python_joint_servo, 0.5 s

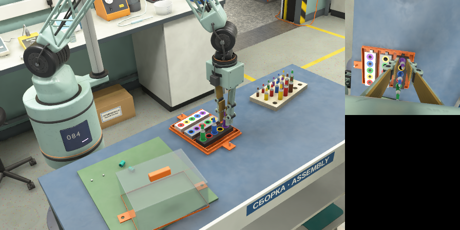R joints -43 39 111 0 30 -52, 554 487 76, 0 0 -100, 100 10 0, 28. Torso joints 146. Base. Camera 1498 -285 930, -72 41 -56, 54 83 -9
arm.servo_j([-0.750, 0.679, 1.946, -0.007, 0.515, -0.909])
arm.gripper.move(0.028)
torso.move(0.146)
base.move(0.000, 0.000, 0.000)

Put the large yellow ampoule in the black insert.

arm.servo_j([-0.752, 0.655, 1.938, -0.007, 0.547, -0.908])
arm.gripper.move(0.026)
